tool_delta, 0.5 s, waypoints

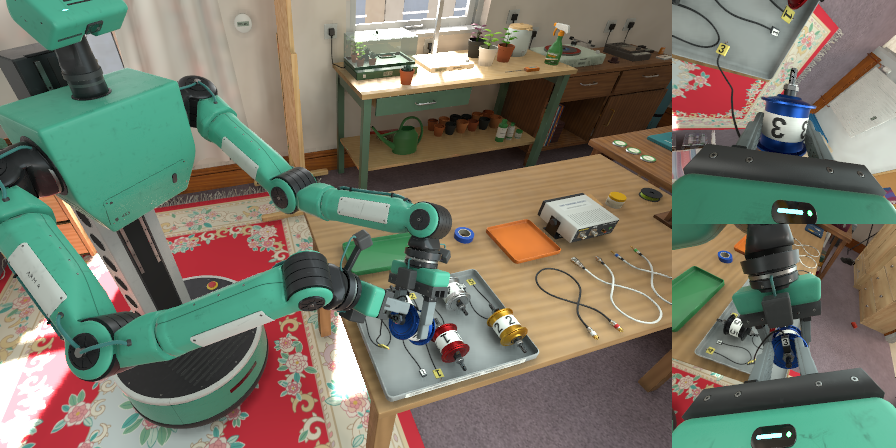R 104 559 434, 73 63 27, 60 -40 -70, 32. L 137 617 425, -18 78 -60, 60 -40 -70, 56. Camera 806, -1 64 77, 100 1 0

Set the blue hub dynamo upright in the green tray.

R501500524500500500500 L499500499500500500490
